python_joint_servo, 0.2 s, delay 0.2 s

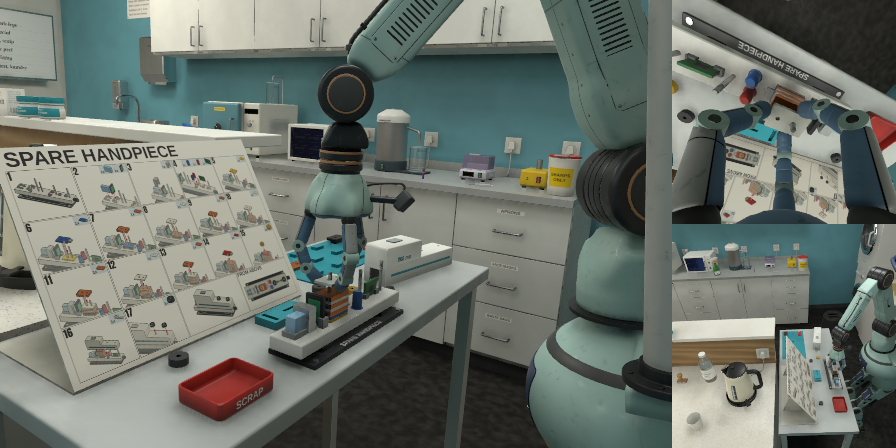R joints -31 10 124 -6 39 -49, 317 196 92, 1 0 -100, 9 100 1, 33, tips 0 -24 147, 21 13 146, -21 13 146. Torso joints 278. Base. Camera -75 800 327, 53 -82 -22, -83 -55 4
arm.servo_j([-0.544, 0.176, 2.167, -0.111, 0.677, -0.859])
arm.gripper.move(0.033)
arm.move_thumb(0.000, -0.024, 0.147)
arm.move_index(0.021, 0.013, 0.146)
arm.move_middle(-0.021, 0.013, 0.146)
torso.move(0.278)
base.move(0.000, 0.000, 0.000)

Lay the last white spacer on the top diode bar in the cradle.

arm.servo_j([-0.543, 0.187, 2.173, -0.113, 0.660, -0.857])
arm.gripper.move(0.017)
arm.move_thumb(0.000, -0.023, 0.145)
arm.move_index(0.016, 0.011, 0.144)
arm.move_middle(-0.016, 0.011, 0.145)
